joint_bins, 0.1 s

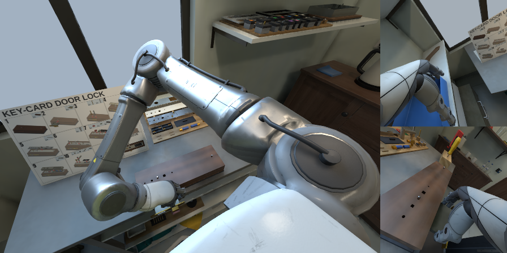R joints 93 22 -106 119 -79 88 36, 302 -92 45, 0 0 -100, -28 -96 0, 74, tips 11 7 134, 26 97 135, 7 97 135, -11 47 60. L joints -16 86 59 129 95 -95 32, 405 514 386, 0 0 -100, -100 0 0, 104, tips 9 10 133, 25 -112 135, 7 -113 135, -11 -113 131. Torso joints 641. Base. Head -39 46. Camera 117 -48 581, 54 -44 -72, -63 -78 0

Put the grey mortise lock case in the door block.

128 128 128 128 128 128 128 146 127 115 132 129 134 128 128 134 129 128 128 128 128 128 128 128 128 128 128 255 128 128 128 128 128 128 128 128 128 128 128 128 128 128 128 128 128 128
